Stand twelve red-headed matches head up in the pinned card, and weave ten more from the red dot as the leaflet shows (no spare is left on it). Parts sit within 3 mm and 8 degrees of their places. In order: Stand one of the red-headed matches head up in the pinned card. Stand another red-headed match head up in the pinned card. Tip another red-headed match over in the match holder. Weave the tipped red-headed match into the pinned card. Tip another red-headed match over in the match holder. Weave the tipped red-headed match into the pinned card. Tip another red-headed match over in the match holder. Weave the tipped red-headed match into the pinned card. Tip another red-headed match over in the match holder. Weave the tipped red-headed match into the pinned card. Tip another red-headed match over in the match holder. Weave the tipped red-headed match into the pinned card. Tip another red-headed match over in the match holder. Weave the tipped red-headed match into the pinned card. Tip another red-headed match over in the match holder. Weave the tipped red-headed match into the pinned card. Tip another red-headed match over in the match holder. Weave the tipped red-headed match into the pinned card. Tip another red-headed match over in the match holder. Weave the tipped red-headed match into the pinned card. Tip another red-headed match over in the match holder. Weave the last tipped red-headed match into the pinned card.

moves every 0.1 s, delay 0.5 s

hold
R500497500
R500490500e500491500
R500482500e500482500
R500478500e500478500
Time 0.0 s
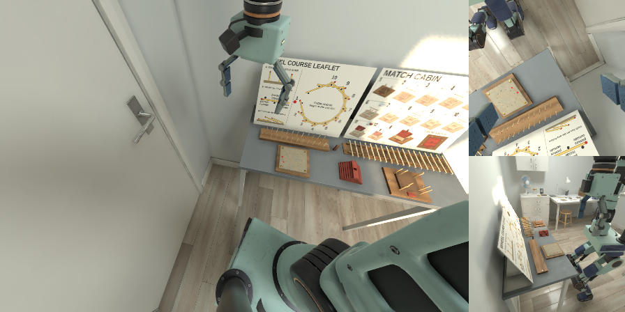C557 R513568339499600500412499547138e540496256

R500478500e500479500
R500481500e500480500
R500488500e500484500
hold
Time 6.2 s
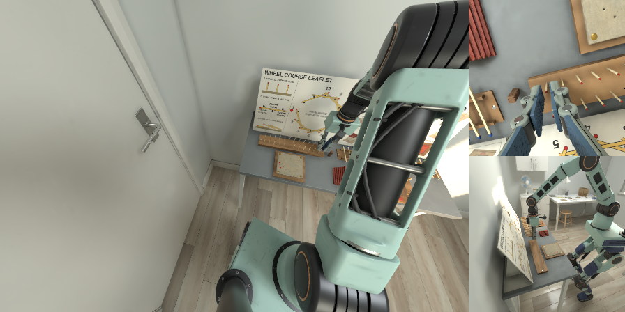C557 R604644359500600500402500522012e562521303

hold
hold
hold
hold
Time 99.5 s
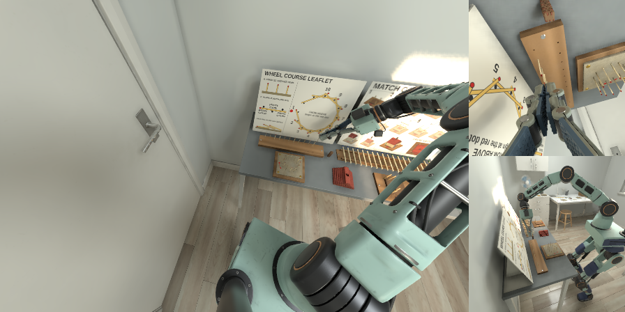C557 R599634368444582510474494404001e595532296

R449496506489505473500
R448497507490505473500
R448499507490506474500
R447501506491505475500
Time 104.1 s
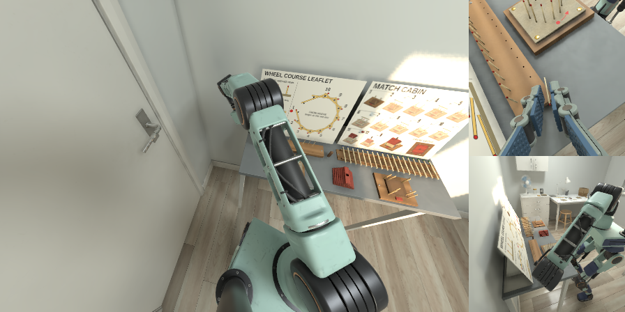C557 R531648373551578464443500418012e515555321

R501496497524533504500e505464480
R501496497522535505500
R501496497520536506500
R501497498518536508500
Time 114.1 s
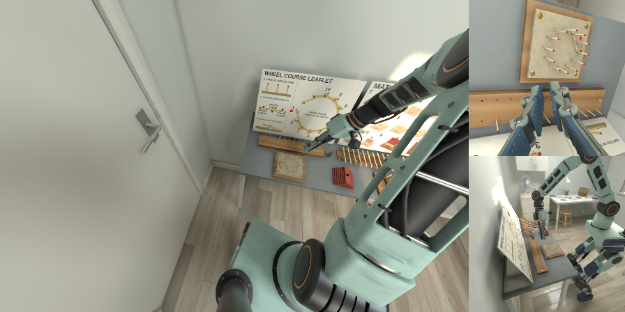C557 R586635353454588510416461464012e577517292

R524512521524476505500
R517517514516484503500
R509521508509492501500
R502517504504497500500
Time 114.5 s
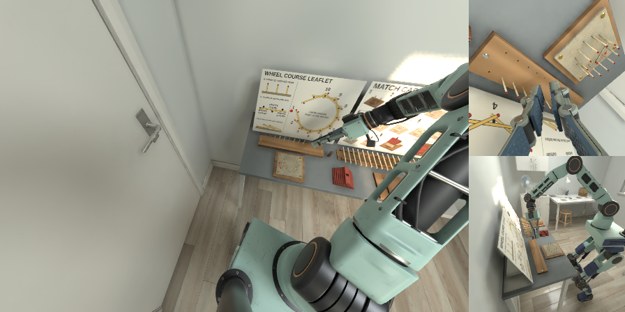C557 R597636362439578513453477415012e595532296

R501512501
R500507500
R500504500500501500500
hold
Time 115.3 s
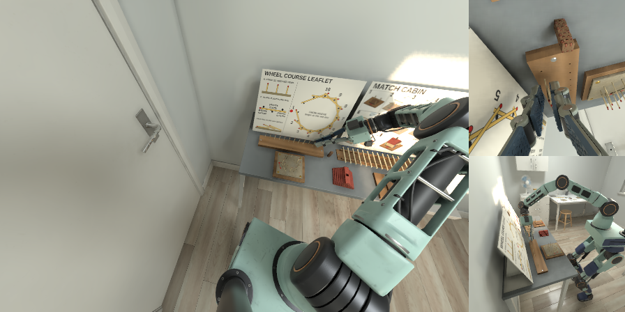C557 R605647369431571515478500402012e607551300

hold
hold
hold
hold
R500491500
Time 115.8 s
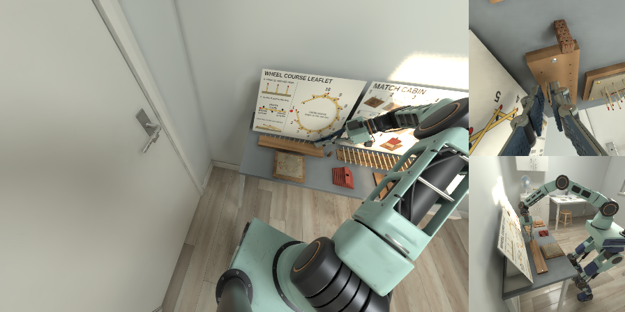C557 R605647369431570515478500402008e607551300

R498481500500500499500
R492472500497501495500
R482469501494501491500
R468476502491502486500
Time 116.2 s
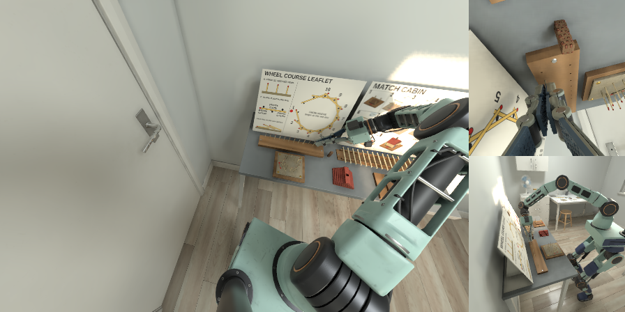C557 R605647369431570515478500402001e607551300

R455487503489503482500
R450494503488503478500
R450495504487504476500
R451495505487505475500e431479510
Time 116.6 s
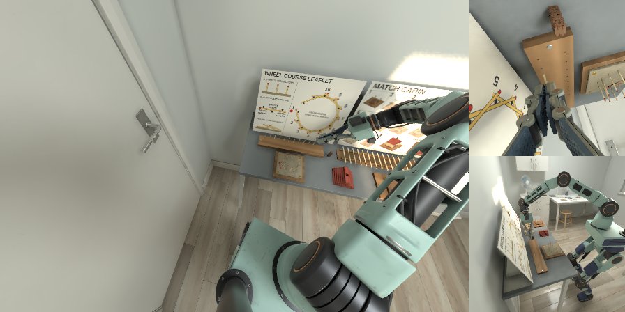C557 R603640369433573515477499403001e604545298

R451495505487505474500
R448495505487506473500
R448496505488506472500
R449497505489505472500
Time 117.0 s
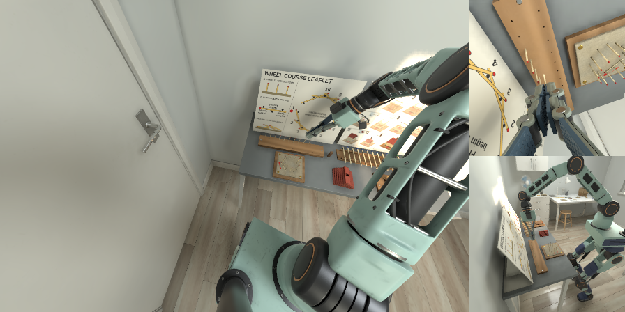C557 R583633370459591503470490405001e575522300

R450499505490505474500
R450505504492505475500
R454514503493505477500
R467527502493504479500
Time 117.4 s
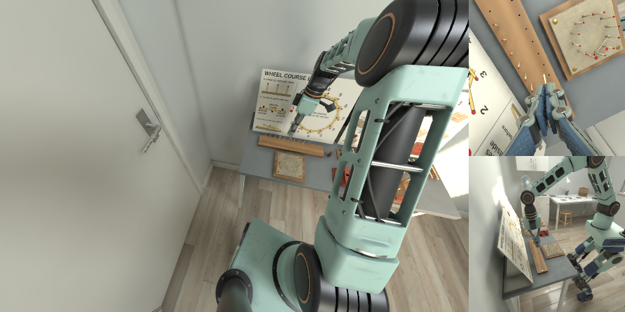C557 R560631371497599486457486411001e545521306

R482537502494503483500
R493537501497502489500
R498530500499501494500
R500520499
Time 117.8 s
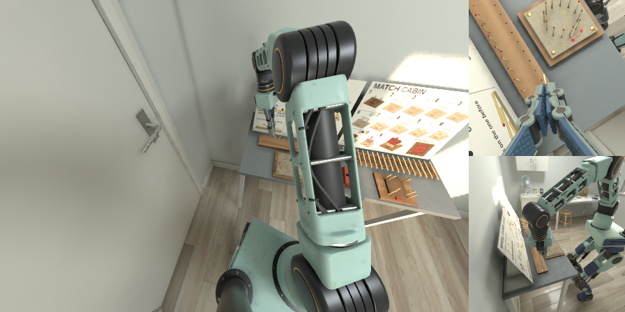C557 R538632373533590472447493416001e521536314

R500513500
R500507500
R500504500
hold
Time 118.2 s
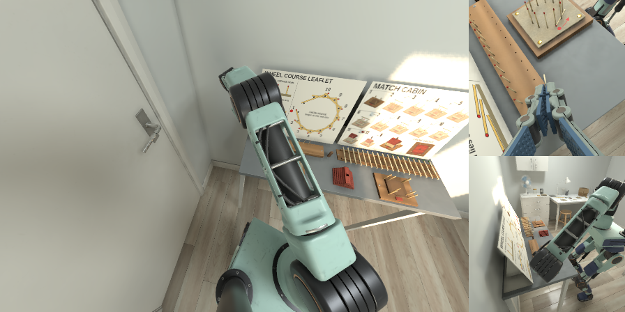C557 R532644373550579464443499418001e513553319

hold
hold
R500500500499500500510
R500500500499500500506
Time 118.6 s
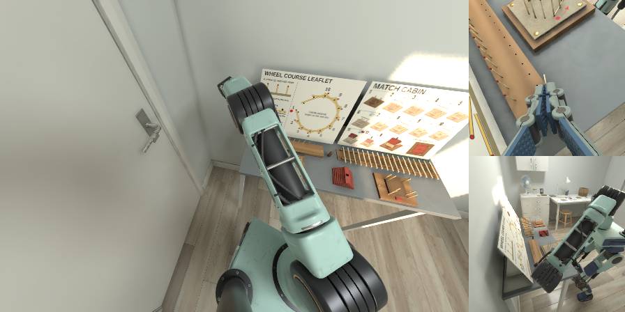C557 R531651373551578464442500418001e512558321

R500501500500500500500
R500500500
hold
hold
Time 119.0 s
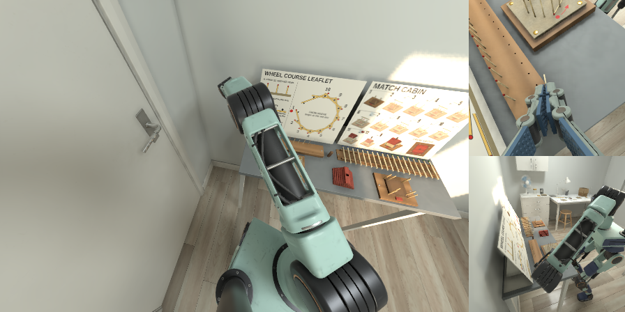C557 R531651373551578464442500418005e512558321

hold
hold
R500497499
R499491498e496494496
R499489498
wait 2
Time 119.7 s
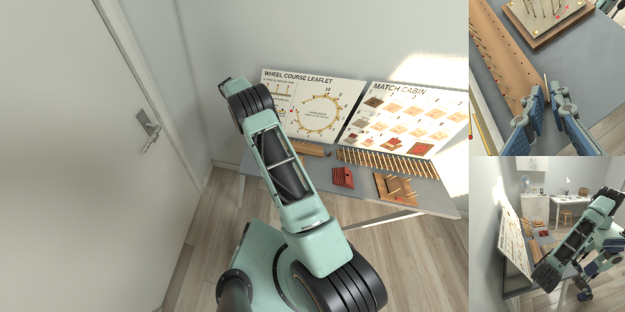C557 R531651373551578464442500418012e512558321

hold
hold
R500498500505505500540
R500496499511511500540
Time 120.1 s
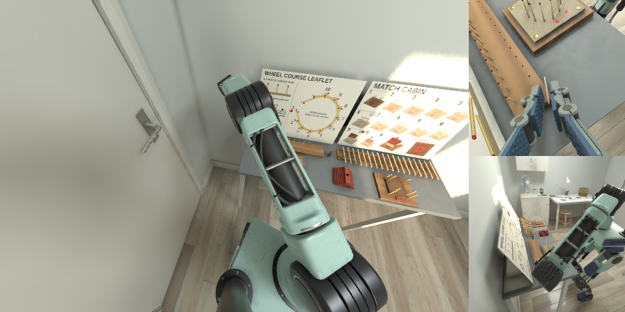C557 R531648373551578464442500418012e511555320

R501494497517519500540
R501494497521526501532
R502494497523531502500
R503494497524534503500
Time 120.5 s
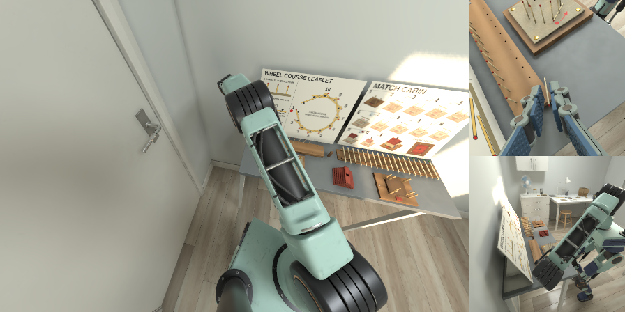C557 R531648373551578464442500419012e511554319

R504496497522535505500
R504498497521536506500
R504502497518536507500e507477484
R502504498516536509500e507481487
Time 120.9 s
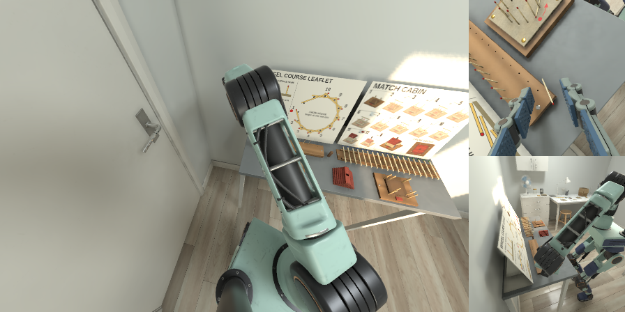C557 R531645372540587471419519445052e513541313

R502505499514535509500
R502506499511532509500
R501509499507523507500
R500511499504515505500
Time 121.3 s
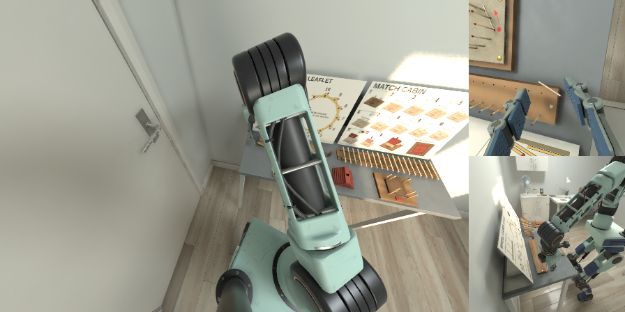C557 R533644370521597485402522503054e516528306

R500511499502507503500
R500509500
R499506500500500500500
R500504500
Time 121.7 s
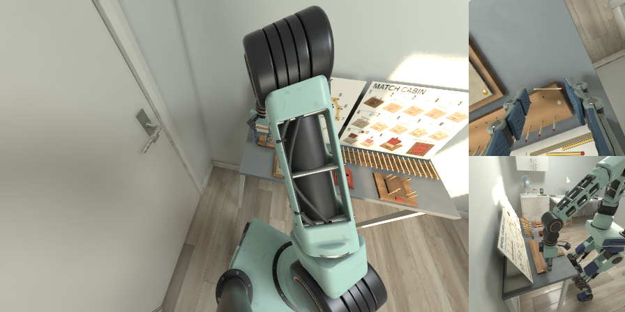C557 R534646370505600497413506549054e519524303

hold
R500500500
hold
hold
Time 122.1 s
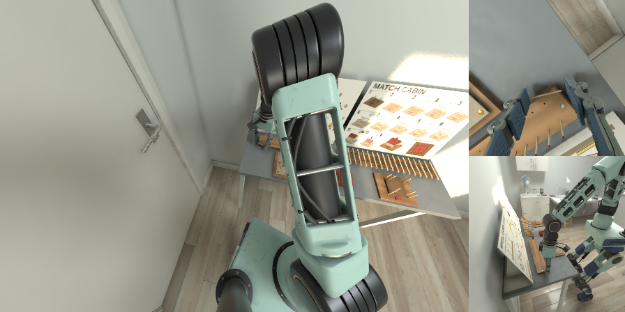C557 R534651370500600500421500561054e521524304

R500500500500500500488
hold
hold
hold
hold
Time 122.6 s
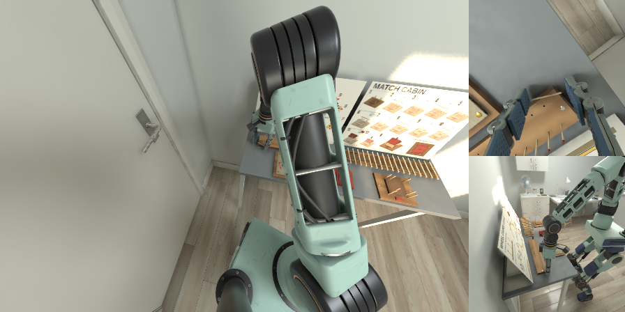C557 R534652370500600500421500561054e521524304

R500500500500500500495
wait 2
R500491500
R501480499
R503467496500501500500
R507463490500502500500
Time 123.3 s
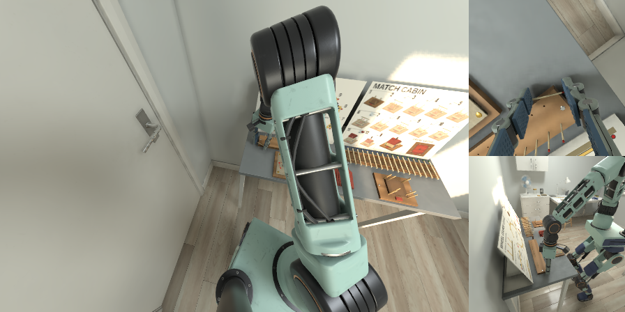C557 R534652370500600500421500561046e521524304

R516474475499503500500
R526490462499503500500
R530499457499503500500
R532500455499503500500
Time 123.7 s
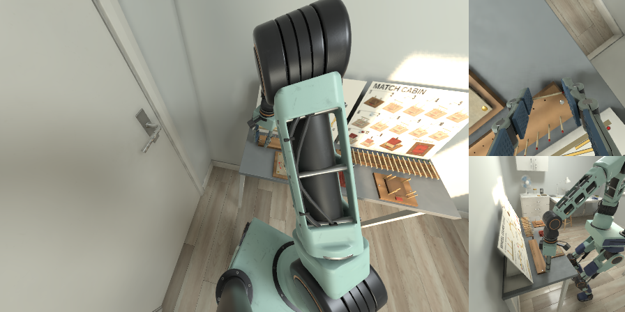C557 R535644369500600501421499562046e522520300

R530500457499503500500
R526500462499503500500e511488481
R522502468e508492486
R517504475
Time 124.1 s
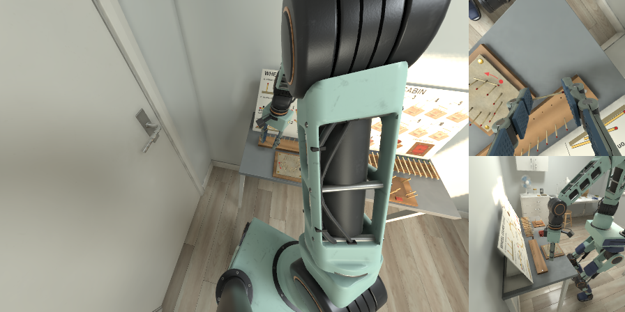C557 R544637355500600501424499565046e528510289

R510507484
R504507493
R501506498
R500504500
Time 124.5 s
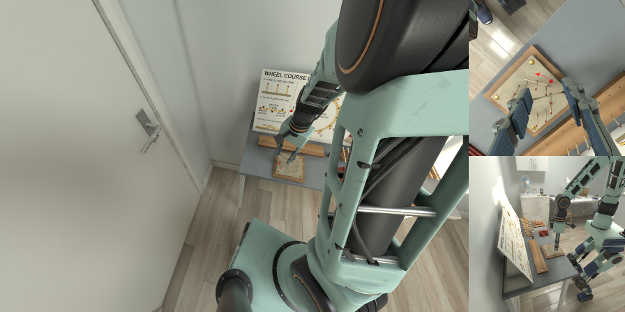C557 R556637338499600501427499568046e534504280

hold
hold
hold
R500501501500501500500
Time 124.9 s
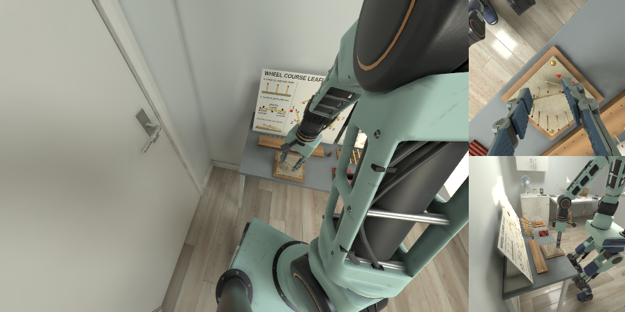C557 R559639333500600500427500568046e535503280

R500503501
R500506501
R500508500
R500510500
R500512500
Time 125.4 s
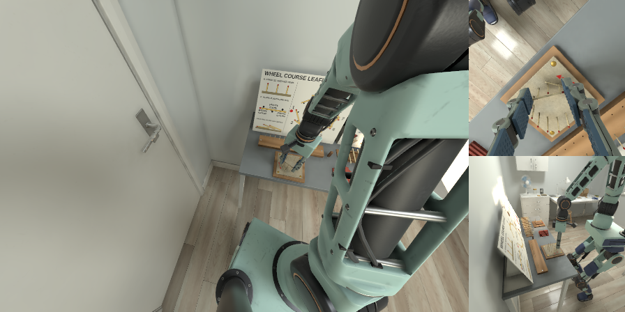C557 R559640334500600500427500568046e535504281

R500513500
R500512500
R500509500
R500507499
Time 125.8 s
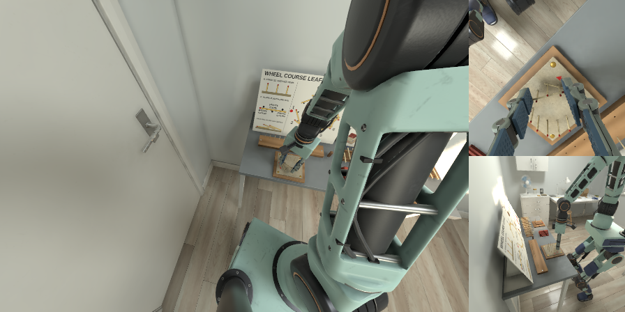C557 R559643334500600500427500569046e535505283

R500505500
hold
R500501500
hold
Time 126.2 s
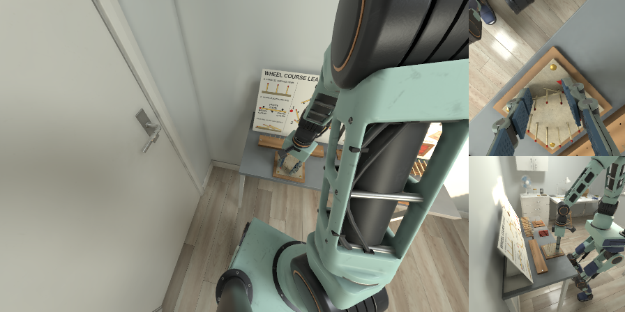C557 R559648334500600500427500569046e535507287

hold
hold
R500500500500500500510
R500500500500500500507
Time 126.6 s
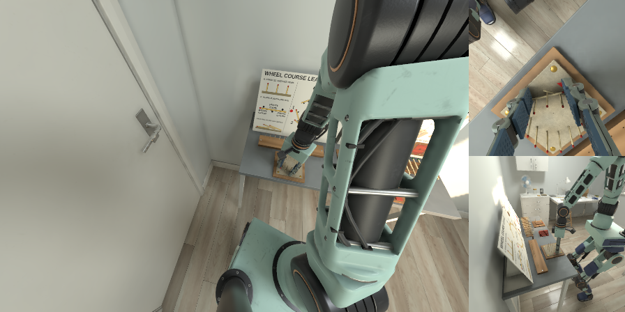C557 R559650334500600500427500569046e535508289

hold
hold
hold
hold
R500497500
